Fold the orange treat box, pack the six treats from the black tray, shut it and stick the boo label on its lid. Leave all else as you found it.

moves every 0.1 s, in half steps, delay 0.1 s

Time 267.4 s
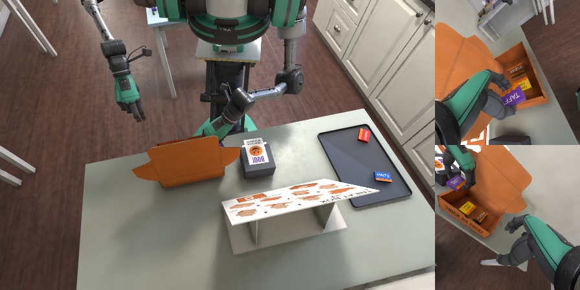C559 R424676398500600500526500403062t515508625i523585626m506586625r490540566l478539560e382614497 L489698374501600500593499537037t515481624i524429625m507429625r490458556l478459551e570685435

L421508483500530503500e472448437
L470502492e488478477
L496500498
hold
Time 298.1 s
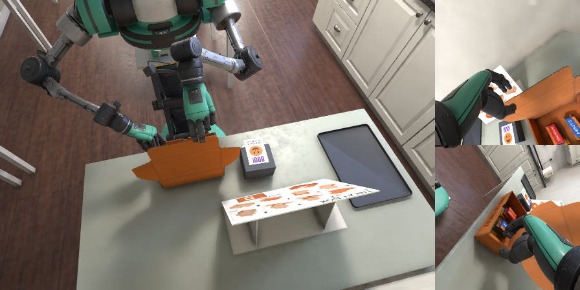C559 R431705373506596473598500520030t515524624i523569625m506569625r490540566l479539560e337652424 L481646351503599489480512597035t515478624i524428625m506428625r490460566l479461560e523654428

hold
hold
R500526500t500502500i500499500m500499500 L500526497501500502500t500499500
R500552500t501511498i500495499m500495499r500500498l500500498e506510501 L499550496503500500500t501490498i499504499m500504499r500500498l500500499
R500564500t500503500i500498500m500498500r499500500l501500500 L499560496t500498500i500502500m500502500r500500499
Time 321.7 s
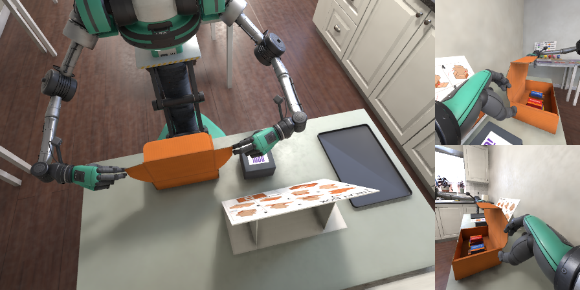C559 R410690343568564536572451451046t515516624i524578626m507577625r490540566l479539559e351661417 L513688363424564509550549571046t515484624i524423625m506423625r490460566l479461559e549661456

R504500519e480500514 L491500509
R505500521 L491500509m500499501
R505500521m500502501 L490500507
R508500521m500503501 L487500509i500498500m500498501
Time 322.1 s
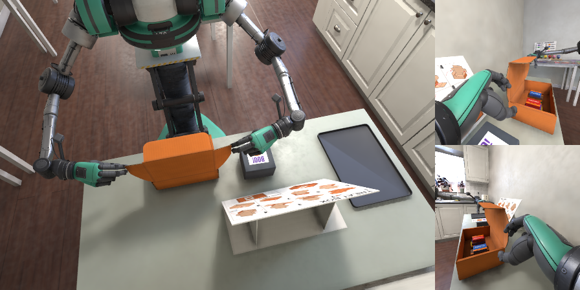C559 R410690347568564535571451450045t515516624i524577626m506575624r490540566l479539559e347661420 L512688365423564509549550571045t515484624i524424625m506424625r490460566l479461559e550661458

R512500521 L482500513m500497501
R515502521m500504502 L479500515i500497500
R514502520m500505502 L479502515i500497500m500496501
R509502513i500501499 L487502509i500496500
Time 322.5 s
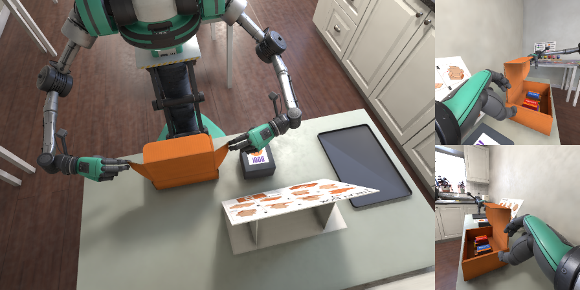C559 R412690351569564535571451450045t515516624i524577626m506575625r490540566l479539559e344662424 L509687368423564509549550571045t515484624i524424625m506424625r490460566l479461559e551662462

Rm500505501
Lm501496501
Rm500505501
R505500504i500500501 L493502500
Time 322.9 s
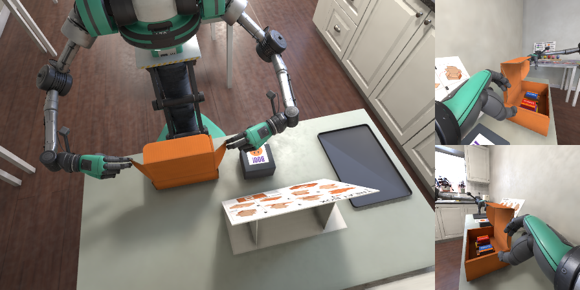C559 R413690352569564535571451450046t515516624i524577625m506577625r490540566l479539559e344662424 L508687368423564509549550571047t515484624i524422625m506423625r490460566l479461559e552662462

R515500514 L478502503500502500500i500499501e503498500
R526500523500500500500 L464502508500504500500
R533500523 L457500509m500498501
R537498518m501502500 L455500505
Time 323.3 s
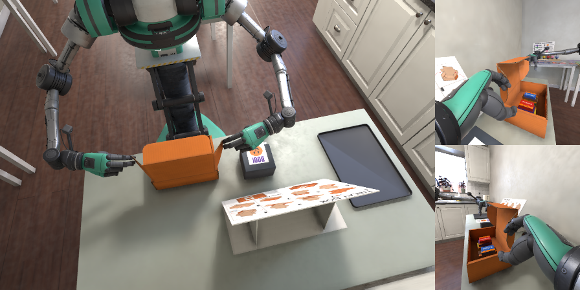C559 R416690356568564535571451450047t515516624i524577626m506579626r490540566l479539559e342663427 L503688369423563510550550571047t515484624i524422626m507422626r490460566l479461559e552663463

R543500511 L456500497i499499500
R545500505m501502500 L459502490m500499500
R542500497i499500499m500501500 L461502484i499500499
R539500492e515502487 L466500480
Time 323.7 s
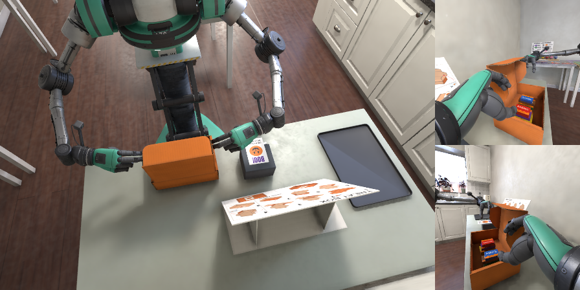C559 R425690358568564536572451450047t515516624i524577626m507579626r490540566l479539559e345665426 L494688369423564510551550571048t515484624i523421626m507422626r490460566l479461559e549664461

R524500493 L478500486i500501499m499499500
Rm500501500 Li501501500
Ri501500501m499500500
R497500502 L502500503m500499500
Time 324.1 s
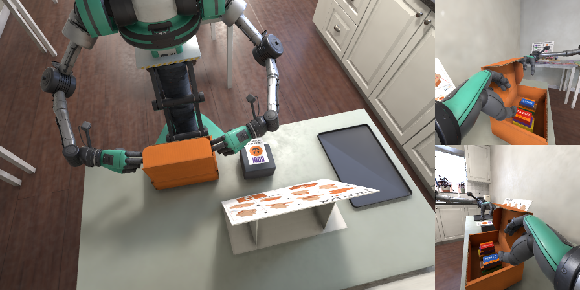C559 R429690357569564535571451450047t515516624i523577625m507579625r490540566l479539559e346665425 L490688366423564510550550571047t515484624i524422625m506422626r490460566l479461559e548665459

R472500505m500499500 L524500513m500499500
R447502508 L546500523m500500499
R436500507500500500500 L559498527
R438500503 L560498521502500499500e523482518
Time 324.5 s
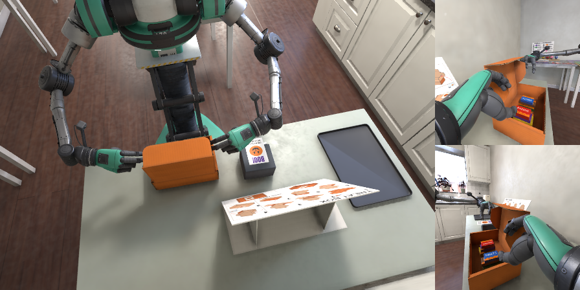C559 R422690358569564535571451450046t515516624i524577626m506578625r490540566l479539559e342663428 L497688370423564510550550571047t515484624i524423625m506422625r490460566l479461559e551664464

R446498497504500502500 L553496512506500498500
R462492485510502507500 L542492497512498496500m500501501
R492482451522504517500 L524484458526496491500
R519476420535506524500 L510476417540494487500
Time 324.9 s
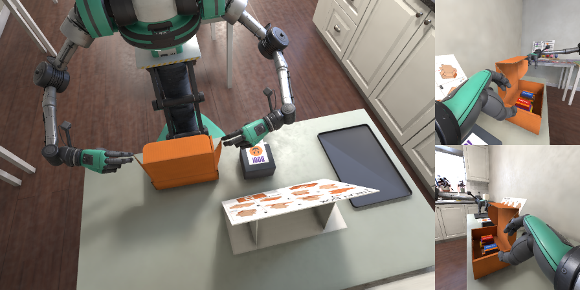C559 R412689357567564537572454448046t515516624i524577626m506578625r490540566l479539559e340661428 L507687372424564512550546573047t515484624i524423625m506422625r490460566l479461559e554661465

R531474406539506526500 L502474400544494486500
R531474409536506526500 L500476404541492485500
R520480439524504520500 L498480435528494487500
R508488477 L500488476
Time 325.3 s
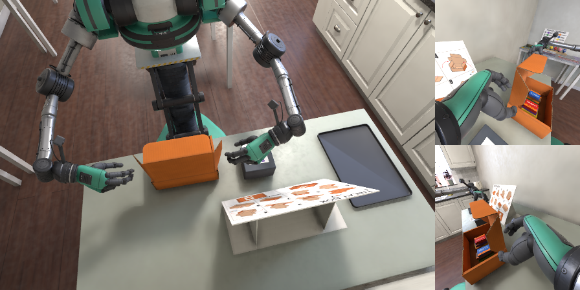C559 R417684339558564552575483437046t515516624i524577626m507578625r490540566l479539559e355654409 L508682353429564529550517585046t515484624i524423625m506423626r490460566l479461559e544651441

L500496500
hold
L500500500500500500500
hold
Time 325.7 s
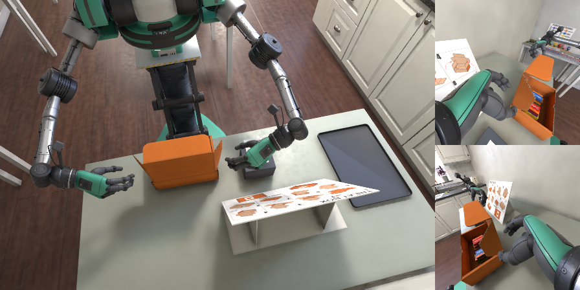C559 R418683336555564553575489435046t515516624i524577626m507578625r490540566l479539559e359651406 L508680351431565532550511586046t515484624i524423625m506423626r490460566l479461559e541648437

hold
R500500500
L500498503
hold
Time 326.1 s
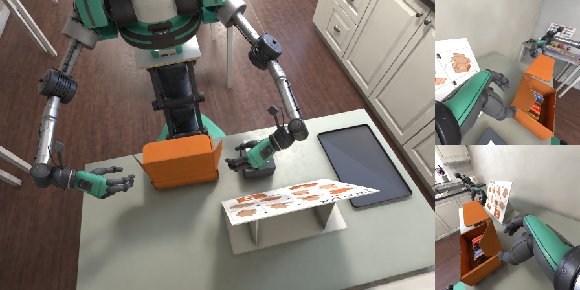C559 R418683336555564553575489435046t515516624i524577626m507578625r490540566l479539559e359651406 L508681350431565532550511586046t515484624i524423625m506423626r490460566l479461559e541648437

R500500500
hold
R508502504501500502500 L493502500
R532506514501502502500e489506508 L469506498502500499500
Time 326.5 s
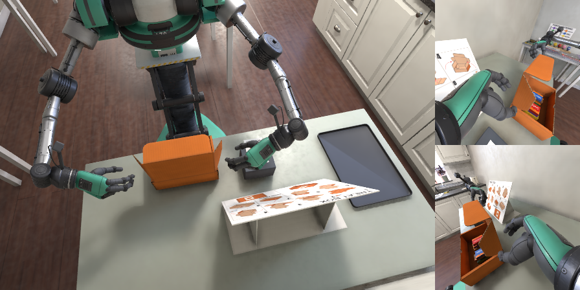C559 R418683336555564553575489435046t515516624i524577626m507578625r490540566l479539559e359651406 L508681350431565532550511586046t515484624i524423625m506423626r490460566l479461559e541649437

R550512521503508500500t500501500m500499500 L447510498503500500500t500499500
R550512526507518495500 L443512499504496502500i500501500m500501500
R541508527509528491500t500503500i500498500m500497500 L450510502503486505500t500497500i500503500m500503500e517520527
R533504526509540489500t501506499i499496499m500497499 L461506511505468511500t501494499m500504499
